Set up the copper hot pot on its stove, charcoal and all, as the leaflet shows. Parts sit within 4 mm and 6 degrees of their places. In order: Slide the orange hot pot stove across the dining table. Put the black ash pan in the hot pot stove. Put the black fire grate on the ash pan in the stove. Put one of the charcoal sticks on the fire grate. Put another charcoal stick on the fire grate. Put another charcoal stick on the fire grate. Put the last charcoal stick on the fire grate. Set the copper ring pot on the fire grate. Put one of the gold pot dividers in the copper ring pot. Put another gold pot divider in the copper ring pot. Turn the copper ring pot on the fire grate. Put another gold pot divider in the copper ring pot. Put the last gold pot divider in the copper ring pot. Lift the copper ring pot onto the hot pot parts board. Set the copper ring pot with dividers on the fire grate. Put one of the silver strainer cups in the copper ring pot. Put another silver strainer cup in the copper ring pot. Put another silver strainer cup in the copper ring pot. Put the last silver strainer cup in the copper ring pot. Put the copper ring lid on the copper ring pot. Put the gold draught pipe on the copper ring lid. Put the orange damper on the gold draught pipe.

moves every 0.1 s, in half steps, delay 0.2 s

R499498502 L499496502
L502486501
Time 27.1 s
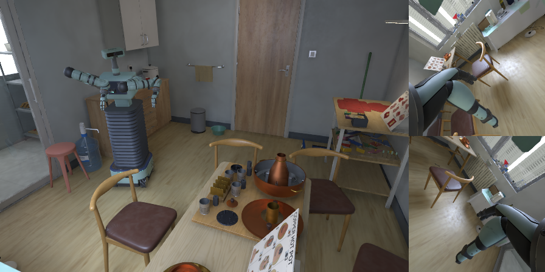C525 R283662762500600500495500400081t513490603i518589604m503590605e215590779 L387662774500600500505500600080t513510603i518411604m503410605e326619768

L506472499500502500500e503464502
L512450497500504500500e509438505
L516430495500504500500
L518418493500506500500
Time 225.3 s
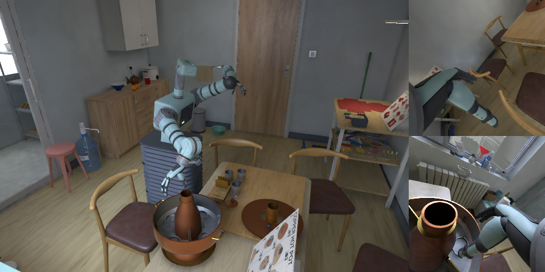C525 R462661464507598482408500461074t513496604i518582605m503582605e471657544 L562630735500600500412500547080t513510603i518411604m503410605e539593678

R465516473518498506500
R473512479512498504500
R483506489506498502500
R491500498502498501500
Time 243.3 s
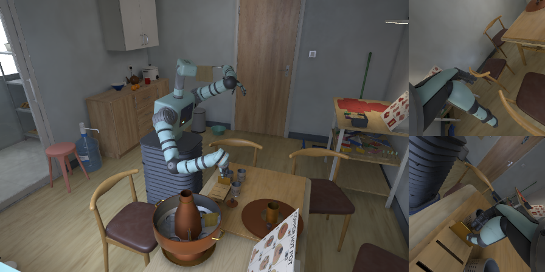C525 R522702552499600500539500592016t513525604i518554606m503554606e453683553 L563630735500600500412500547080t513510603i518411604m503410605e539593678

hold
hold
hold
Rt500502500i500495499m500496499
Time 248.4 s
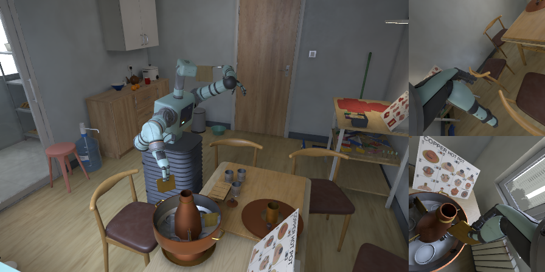C525 R456642453501600500527500404000t513532605i518541605m504544605e418636530 L562630735500600500412500547080t513510603i518411604m503410605e540593678

R492574494499508502500
R497548500
R499522504
hold
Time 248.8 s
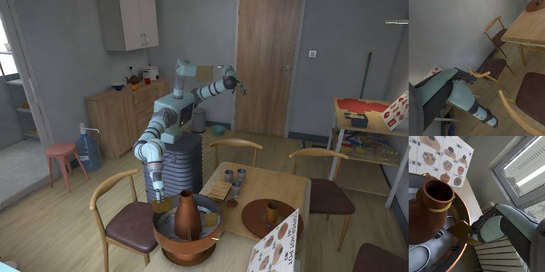C525 R453660448500600500516500401000t513532605i518541605m504544605e416645531 L562629734500600500412500547080t513510603i518411604m503410605e540593678

hold
hold
hold
hold
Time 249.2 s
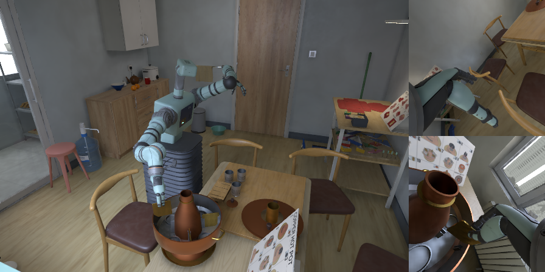C525 R453662448500600500516500401000t513532605i518542605m504544605e416646532 L562629735500600500412500547080t513510603i518411604m503410605e540593678

hold
R499494504t504515495m500495497
hold
hold
R498498503499506502500
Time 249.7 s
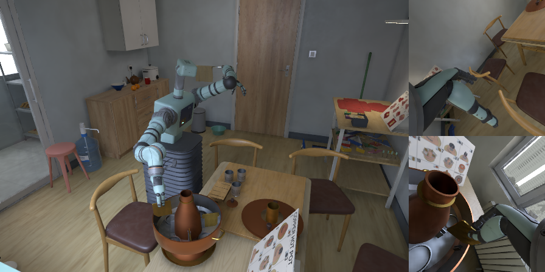C525 R453662448500600500516500401000t514532605i518542605m504543604e416646532 L562629735500600500412500547080t513510603i518411604m503410605e540593678

R499504502500512503500
R500516503502510501500
R500526503500506500500
R498534503
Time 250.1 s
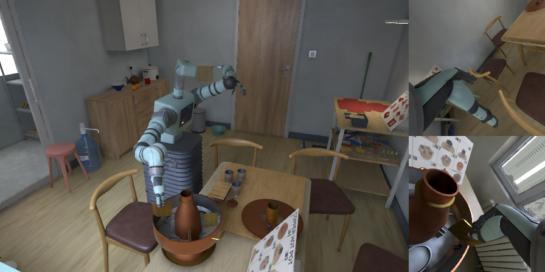C525 R453664448499600500511501401000t514532605i518542606m504543604e416646532 L562629735500600500412500547080t513510603i518411604m503410605e540593678

R498538503
R498540503
R500540503
R499540504t502514495i499494497
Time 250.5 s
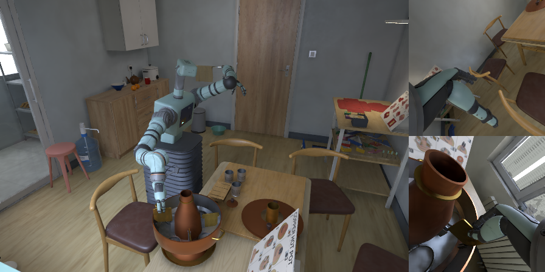C525 R453673448499600500509501400000t514532605i518542606m504543604e415651533 L562629735500600500412500547080t513510603i518411604m503410605e540593678

R495544504
R493538499t497514494
R494532501
R496522502
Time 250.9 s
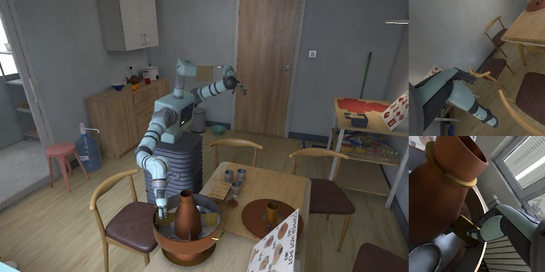C525 R453680448499600500509500400000t517532605i518542605m504543604e415654534 L563630735500600500412500547080t513510603i518411604m503410605e540593678

hold
R497510500
hold
R496508502
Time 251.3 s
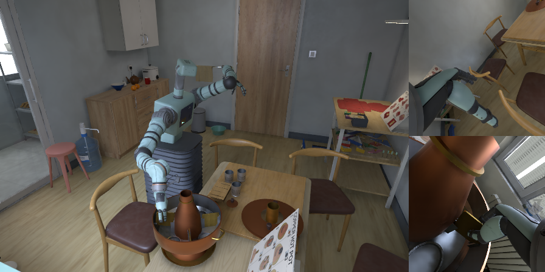C525 R453682448499600500509500400000t515532604i518542605m504543603e415655534 L563630735500600500412500547080t513510603i518411604m503410605e540593678

R494502501502498494500
R490494500501496486500
R487486500501494483500
R486476502500494480500
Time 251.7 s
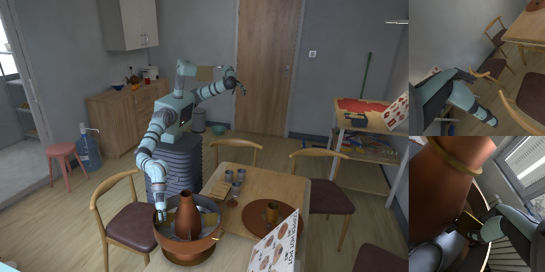C525 R453682448504600501510500401000t515532604i518542605m504542603e414655534 L563630735500600500412500547080t513510603i518411604m503410605e540593678

R488476503499494482500
R492478504500494487500
R495486504501498493500
hold
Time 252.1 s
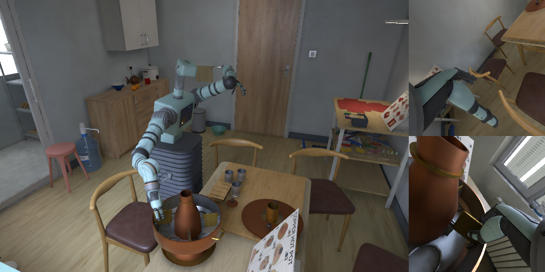C525 R451679448517599502515499401000t515532604i518542605m504543604e411656535 L562629734500600500412500547080t513510603i518411604m503410605e540593678

R500494503
hold
R498496503
R498500503
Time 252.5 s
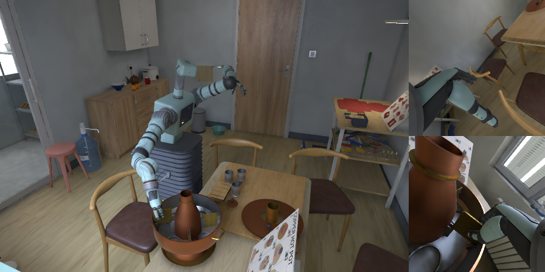C525 R451678448518598502515499401000t515532604i518542605m504543604e411656535 L563629734500600500412500547080t513510603i518411604m503410605e540593678

R500504503t498514495m500497499
R500506503
R499508504
R499508504500498500500t499515495i499495498
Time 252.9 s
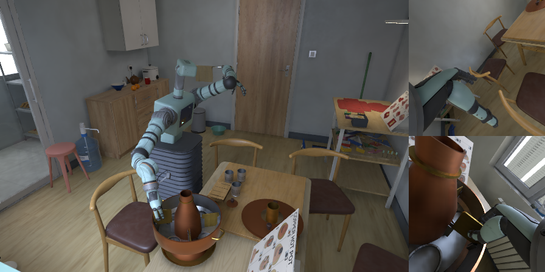C525 R451680448518598502515499401000t514531604i518542605m504543604e411656536 L562629735500600500412500547080t513510603i518411604m503410605e540593678

R499506502
R499506502501500498500
R500506503
R500506503
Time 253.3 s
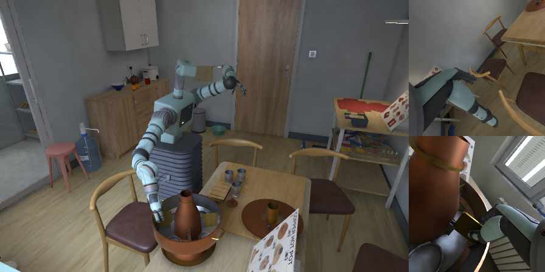C525 R451683448518598502515500401000t514532605i518542605m504543604e411657536 L562629735500600500412500547080t513510603i518411604m503410605e540593678

R498506503
R498506503
R500506503
R500506503
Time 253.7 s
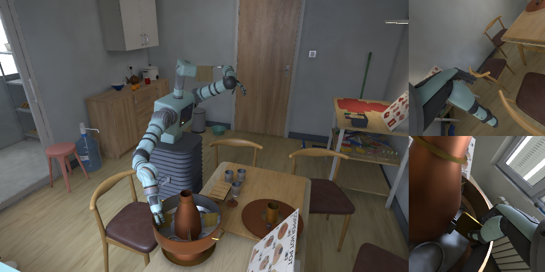C525 R451685448518598503515500401000t514532605i518542605m504543604e411658536 L562629735500600500412500547080t513510603i518411604m503410605e540593678

R499506502
R499506502500498497500
R500506503
R498506503500500500500
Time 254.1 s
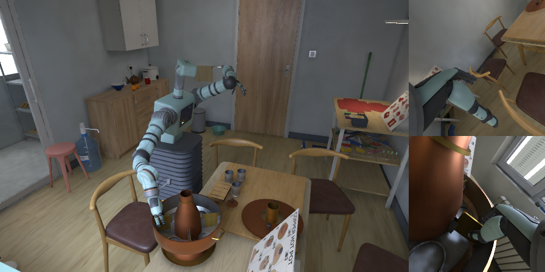C525 R452688448519598503516500401000t514532605i518542605m504543604e412659536 L562629735500600500412500547080t513510603i518411604m503410605e540593678

R499506502
R499506502
R500506503
R500506503
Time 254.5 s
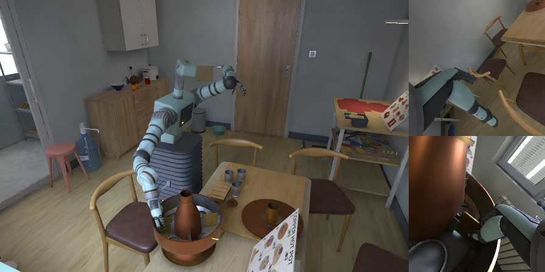C525 R451690447519598503516500401000t514532605i518542605m504543604e412660537 L562629735500600500412500547080t513510603i518411604m503410605e540593678

R500504503
hold
hold
Rt499514495i499496499m500497498
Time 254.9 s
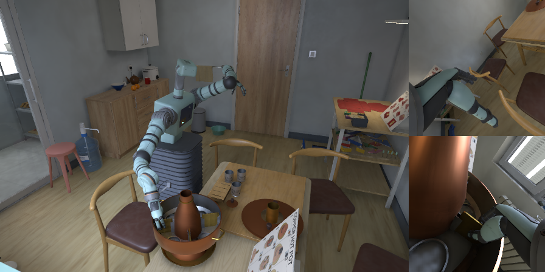C525 R452691447519598503516500401000t514532605i518542605m504543604e412661537 L562629735500600500412500547080t513510603i518411604m503410605e540593678

Rt499507498i500498499m500498499
R499496502t500499500i501500500m500500501
Ri500501500m500501500
R498494503t500499500i500502501m500502500
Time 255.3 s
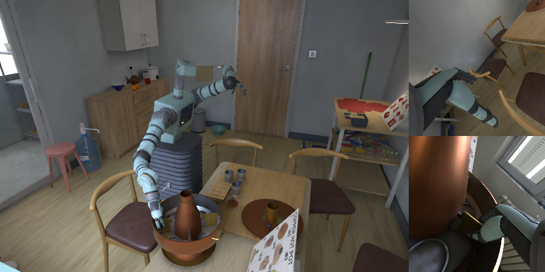C525 R452691447519598503516500401000t514531605i518542606m503543604e412661537 L562630735500600500412500547080t513510603i518411604m503410605e540593678

R499478504t500499500i500503501m500503500
R500458503t500498500i500505501m500504500
R500432503t499492499i500514500m500509500
R500412503t499488499i500517499m500514500
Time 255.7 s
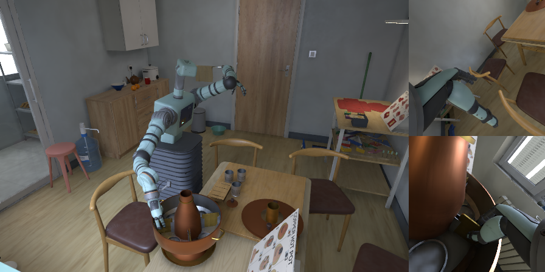C525 R452687447519598503516500401004t514528605i518544606m503546604e412659536 L562629734500600500412500547080t513510603i518411604m503410605e540593678

R505404504501500496500t499484500i500519500m500517501
R512402507502500491500t500483500i500519499m500519501
R525406510503500487500t500482500i500518500m500519501
R537410511503500482500t500482500i500517499m500519500
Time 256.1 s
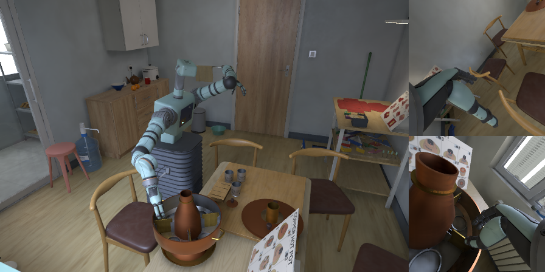C525 R454665448523597504516500401045t513510605i518568606m503568605e412650533 L562629735500600500412500547080t513510603i518411604m503410605e540593678

R544414512504500478500t500488500m500512500
R550420514504498475500t500495499
R555434514504498472500
R556454516505500471500
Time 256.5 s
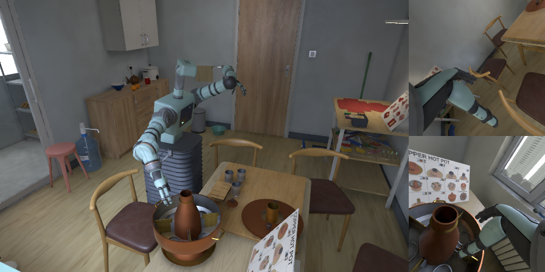C525 R465648450539592507517500401073t513496605i518582605m503582606e417642531 L562630735500600500412500547080t513510603i518411604m503410605e540593678

R552476515504500472500
R541496512503500477500
R524510508501500486500
R511516506501500493500
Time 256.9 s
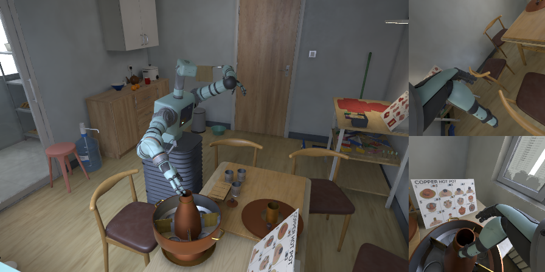C525 R476644452554584509516500401074t513496604i518582605m503582606e421644530 L562630735500600500412500547080t513510603i518411604m503410605e540593678

R502510504
R499502504
hold
hold
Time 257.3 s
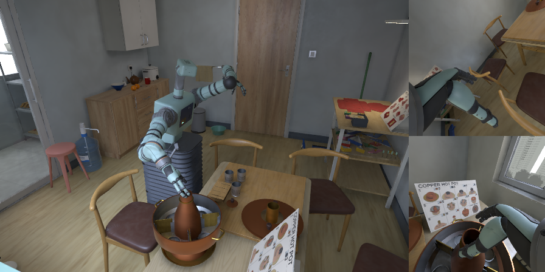C525 R477647453557582509516500401074t513496604i518582605m503582606e421647531 L562629735500600500412500547080t513510603i518411604m503410605e540593678

R499508502
R499522502
R499532502
R498538503
R499538504
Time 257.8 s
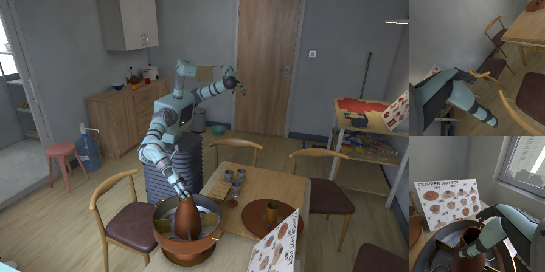C525 R477651453557582509516500401074t513496604i518582605m503582606e421650532 L562630735500600500412500547080t513510603i518411604m503410605e540593678

R499536504
R500530503
R498522503
R498510503
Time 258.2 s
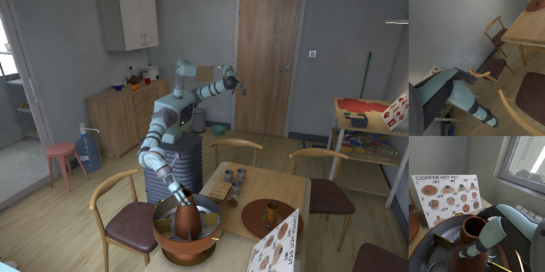C525 R477660453557582509516500401074t513496604i518582605m503582606e420655533 L562629735500600500412500547080t513510603i518411604m503410605e540593678

hold
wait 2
Rt500507500i500495500m500495500
Rt500512500i500489500m500490500
Rt500513500i500489500m500489500
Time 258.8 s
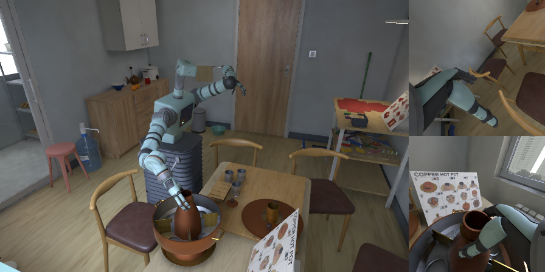C525 R477662453557582509516500401073t513496604i518582605m503582606e420656533 L562629735500600500412500547080t513510603i518411604m503410605e540593678

Rt500513500i500489500m500488500
Rt500512500i500488500m500495500
Rt500508500i500496500m500498499
Rt502524496i499487498m500492498
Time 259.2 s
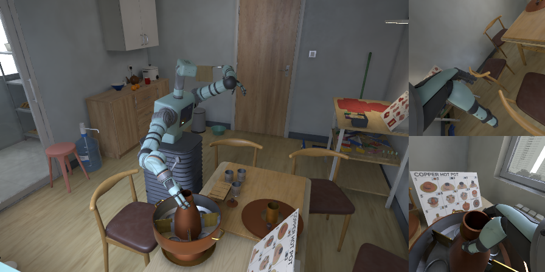C525 R477662452557582509516500401050t513508605i518569606m503573606e420656533 L562629734500600500412500547080t513510603i518411604m503410605e540593678

R499496504t503539489i499477495m500486497
Rt504543486i499474494m500484497
Rt504543484i499473493m501482496
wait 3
R499492502
R499490502
R498488503
R498484503
R498470503500500500500
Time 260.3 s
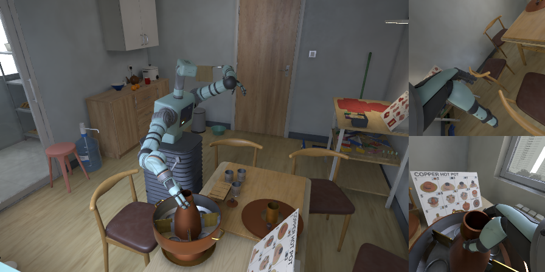C525 R477662453556582509516500401047t512510604i518568605m503572605e420656533 L563629734500600500412500547080t513510603i518411604m503410605e540593678

R498456503
R498440506
R494422508
R493418509
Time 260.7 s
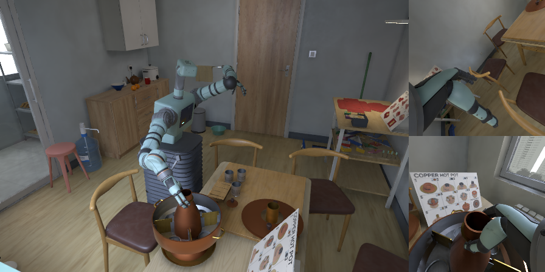C525 R478657452556582510516501401047t509511604i517568605m503572605e420653532 L563629734500600501412500547080t513510603i518411604m503410605e540593678

R494430511
R498444509
R501450508
R505460514
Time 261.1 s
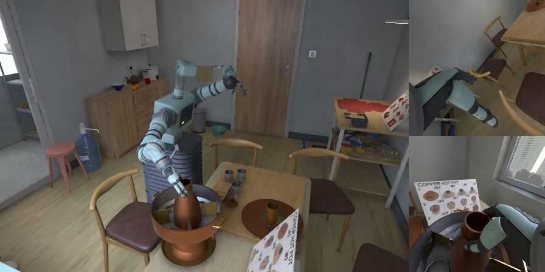C525 R478645452556582510516501401047t509511604i517568605m503572605e421646531 L562629734500600500412500547080t513510603i518411604m503410605e540593679

R508468522
R515476529
R520482536
R530484543e508520506
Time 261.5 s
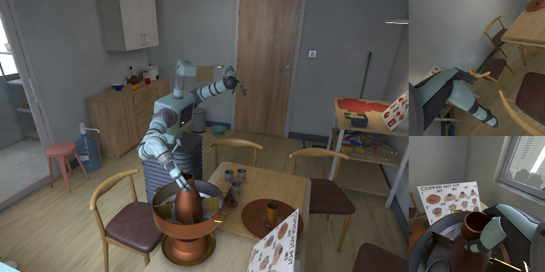C525 R481642455556582510516500401047t509511604i517568605m503572605e421645530 L562629734500600501412500547080t513510603i518411604m503410605e540593679

R536484551e512520504
R544484557e505512504
R549482564
R554482567
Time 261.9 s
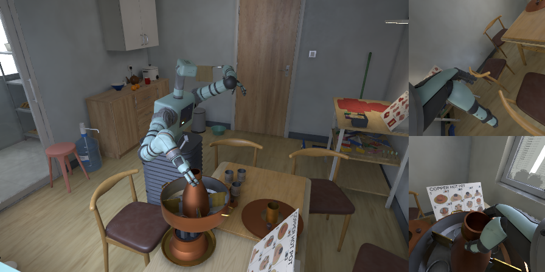C525 R491642466556582509516500401047t508511604i517568605m503572605e421649531 L563629734500600501412500547080t513510603i518411604m503410605e540593679

R559484571
R560484572
R562484573
R563484572e535500497
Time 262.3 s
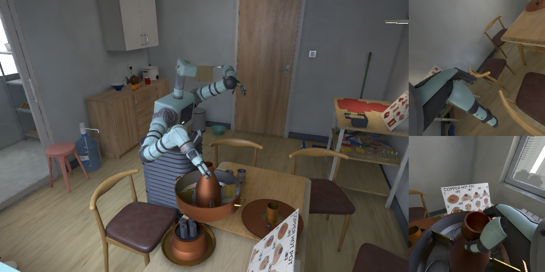C525 R503642479556582509516500401047t509511604i517568605m503572605e423650531 L563629734500600501412500547080t513510603i518411604m503410605e540593678

R563484572
R564482570
R564482570
R566484569
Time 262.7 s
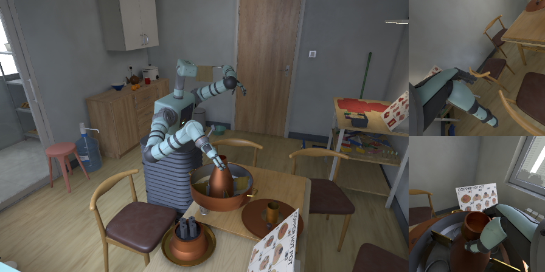C525 R519642494556582509516500401047t509511604i517568605m503572605e431649530 L563629734500600501412500547080t513510603i518411604m503410605e540593678

R567484567e569502506
R567482567e575506510
R569482568e576500513
R570484567e576498516
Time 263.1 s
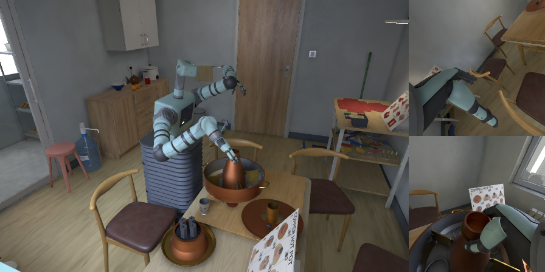C525 R535642508556582509516500401047t509511604i517568605m503572605e444649531 L563629734500600501412500547080t513510603i518411604m503410605e539593678

R569484564e578498520
R569484564e579496526
R569482564e575494530
R571482562e576490536
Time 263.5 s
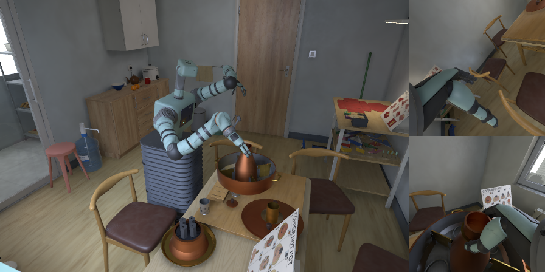C525 R552642521556582510516500401047t509511604i517568605m503572605e461649536 L563630734500600501412500547080t513510603i518411604m503410605e539593678

R572484561e575490540
R572484561e574486545
R572486561e570482547
R571484558e565478550
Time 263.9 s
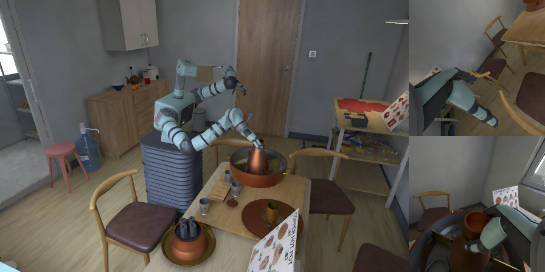C525 R571642535556582510516501401047t509511604i517568605m503572605e478646544 L563630734500600501412500547080t513510603i518411604m503410605e539593678

R567484554e561474552
R562484551e556470551
R556484546e549470551
R548484540e543470549
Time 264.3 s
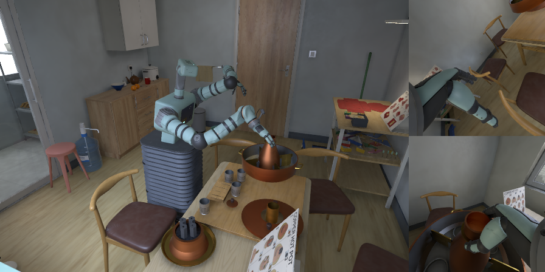C525 R588642546556582510516501401047t509511604i517568605m503572605e491641555 L563630734500600500412500547080t513510603i518411604m503410605e539593678

R540486536e536470545
R531496529e528478539
R521508522e520488530
R512530514e510506520
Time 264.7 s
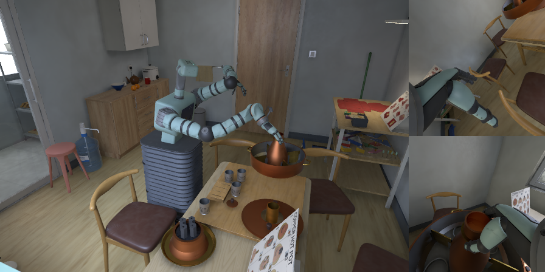C525 R598644553556582510516500401047t509510604i517568605m503572605e499636565 L563630735500600500412500547080t513510603i518411604m503410605e539592678

R505550509e505522514
R499568507e499534507
R496576505e496538505
R493572502e495534504
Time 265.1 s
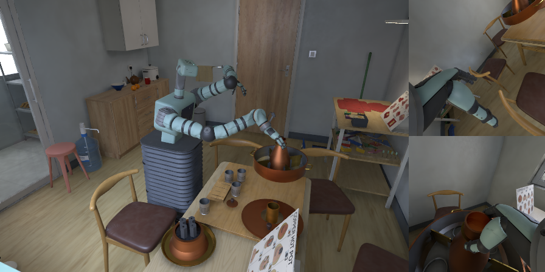C525 R601656555556582509516500401047t509511604i517568605m503572605e499641568 L563630735500600500412500547080t513510603i518411604m503410605e539593678

R492558501e496526505
R489540501e498518506
R489522504e501510506
R490508503e502504504
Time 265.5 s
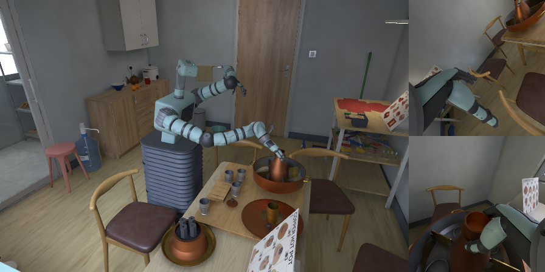C525 R601673555556582510516500401047t508511604i517568605m503572605e498649568 L563630735500600500412500547080t513510603i518411604m503410605e539592678

R490502503e505502506
R492496501e505498506
R492494504e505496504
R492494504
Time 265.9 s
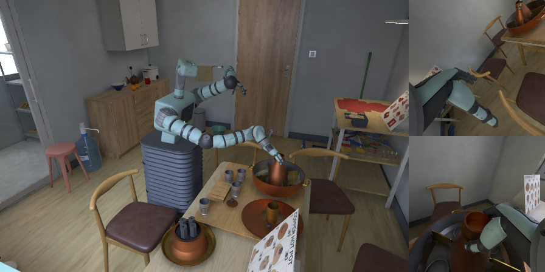C525 R601677555557582510516500401047t510511604i517568605m504572605e497651568 L563630735500600500412500547080t513510603i518411604m503410605e539592678

R493496502
hold
hold
R493486502
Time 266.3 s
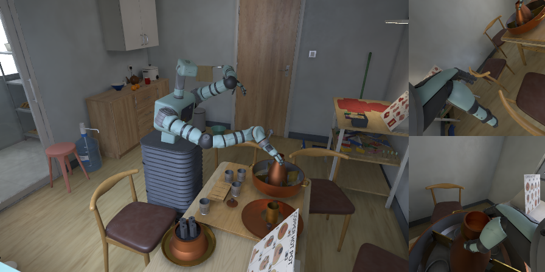C525 R601677555557582510516500401047t511511604i517568605m504572605e497651568 L563630735500600500412500547080t513510603i518411604m503410605e539593678

Rt504542485i500472493m500483497
hold
hold
R490484503
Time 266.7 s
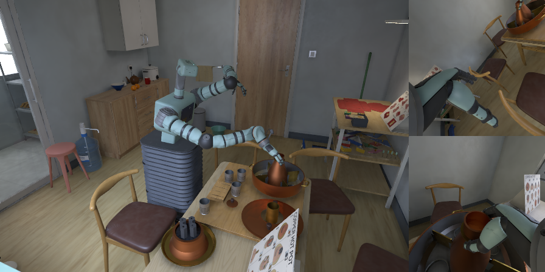C525 R601677555556582510516500401047t510511604i518568605m503572605e497651568 L563630735500600500412500547080t513510603i518411604m503410605e539593678

hold
hold
R493486499
hold
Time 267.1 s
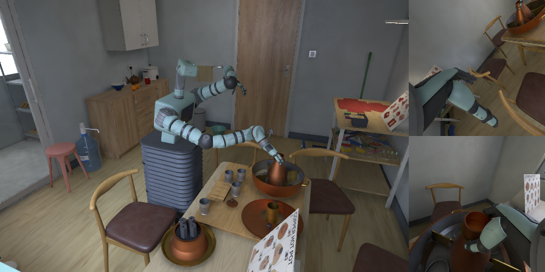C525 R601677555556582510516501401047t509511604i519568605m503572605e497651568 L563630735500600500412500547080t513510603i518411604m503410605e539593678

R490484503500500500500
hold
hold
hold
R494494501t506538488i498475494m501484497
